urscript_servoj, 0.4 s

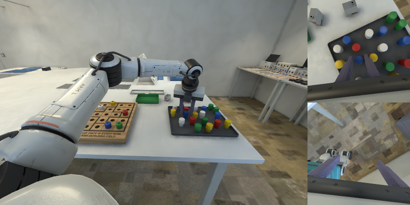R joints 2 139 25 95 -36 104 -158, 327 -339 275, 0 0 -100, 0 -100 0, 128. L joints 115 37 -116 75 -86 75 60, 631 308 44, 31 14 -94, 42 -91 0, 38. Torso joints 378. Base. Head 45 28. Camera 135 64 376, 63 62 -46, 70 -71 0
servoj([0.0427, 2.4317, 0.4307, 1.6517, -0.6338, 1.8213, -2.7517]) # right
rq_move(0) # right
servoj([2.0009, 0.6530, -2.0189, 1.3054, -1.4992, 1.3114, 1.0467]) # left
rq_move(179) # left
set_torso([0.378])
set_base([0.000, 0.000, 0.0000])
set_head([0.7792, 0.4833])

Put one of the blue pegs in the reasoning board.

rq_move(221) # left
